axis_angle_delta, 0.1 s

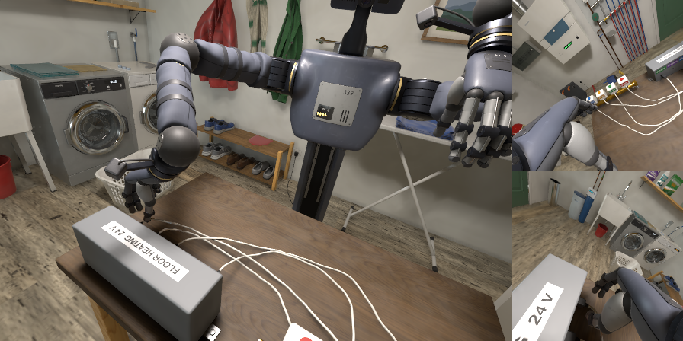R 588 -339 75, 10 -3 -99, -29 -96 0, 31, tips 15 23 124, 24 70 125, 6 69 125, -10 40 66, -22 40 59. L 456 196 341, 0 0 -100, -100 0 0, 96, tips 15 12 123, 21 -106 124, 4 -106 125, -13 -107 122, -28 -104 102. Base. Camera 910 24 459, -83 -26 -50, -36 93 11

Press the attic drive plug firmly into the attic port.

right position: 1.3 -0.2 -1.2; rotation: -0.55 -0.81 -0.22 0.2; gripper: 2.3; thumb: 0.0 0.9 -0.2; index: 0.0 -0.4 -0.1; middle: 0.0 -0.5 -0.2; ring: 0.0 0.0 -0.2; little: 0.0 0.0 -0.1
left position: 0.0 0.1 0.0
base: 0.0 0.0 0.0
